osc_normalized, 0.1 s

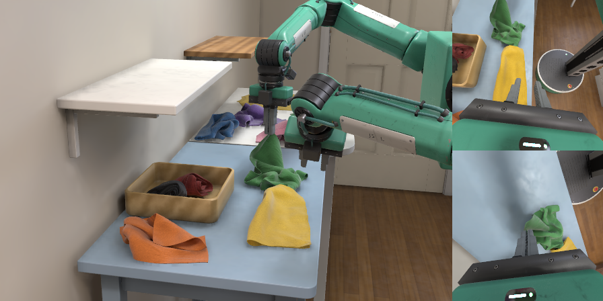R 548 -16 929, -1 3 -100, -95 32 2, 2. L 411 345 967, 1 -64 -76, -99 8 -9, 30. Base. Camera 376 1408 1328, 19 -93 -31, -98 -21 1

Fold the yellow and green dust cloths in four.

[-0.019, -0.014, 0.072, 0.005, -0.013, 0.028, 0.98, 0.000, 0.000, 0.000, 0.000, 0.000, 0.000, 0.46, 0.000, 0.000, 0.000]
